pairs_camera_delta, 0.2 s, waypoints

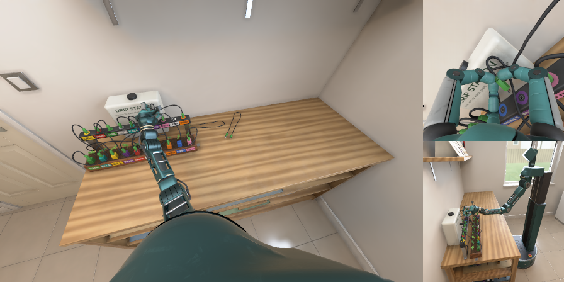R -337 -168 763, -24 -60 76, 18 75 64, 5, tips 0 -6 133, 15 9 137, -9 5 136. Base. Camera 709, 0 -64 -77

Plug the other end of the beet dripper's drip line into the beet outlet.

position x=-1 y=+0 z=+0 rotation rx=-0.1 ry=+0.1 rz=+0.0 grip=-5 thumb thumb_x=+0 thumb_y=+7 thumb_z=-6 index index_x=-19 index_y=-11 index_z=-14 middle middle_x=+17 middle_y=-10 middle_z=-14 | base forward=+0 left=+0 turn_left=+0.0
